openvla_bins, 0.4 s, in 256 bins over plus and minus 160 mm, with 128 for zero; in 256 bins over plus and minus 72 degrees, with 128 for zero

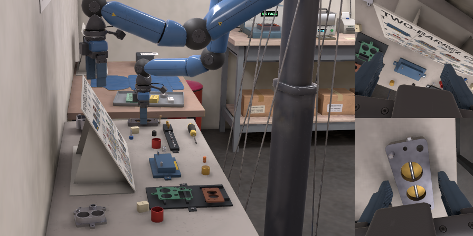R -146 2 2404, -2 96 30, -9 -30 95, 74. L -250 -120 1720, -2 95 30, -43 -28 86, 94. Base. Camera 746, 2 -95 -30

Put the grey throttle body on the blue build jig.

128 142 132 128 128 128 201 128 128 128 128 128 128 255 128 128 128
